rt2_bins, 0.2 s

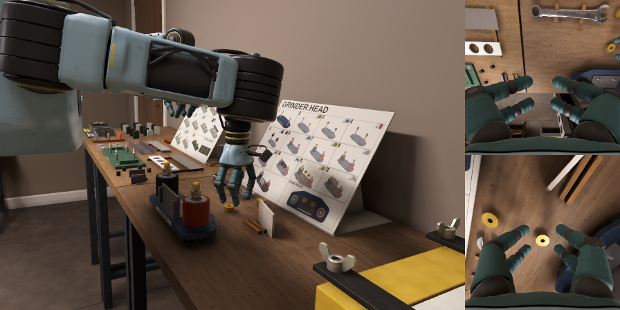R 473 1 45, 0 0 -100, -86 -50 0, 39, tips 18 -28 131, 19 28 131, -19 27 131, -19 -28 131. L 423 262 205, 0 -1 -100, 2 -100 1, 24, tips 19 20 109, 19 -20 109, -19 -19 109, -19 20 109. Base. Camera 62 -745 334, 46 86 -21, 88 -47 3

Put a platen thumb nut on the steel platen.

0 128 128 117 128 128 128 166 128 128 128 128 128 128 128 128 128 128 128 128 128 128 128 128 128 128 200 128 128 128 128 128 128 128 128 128 128 128 128 128 128 128
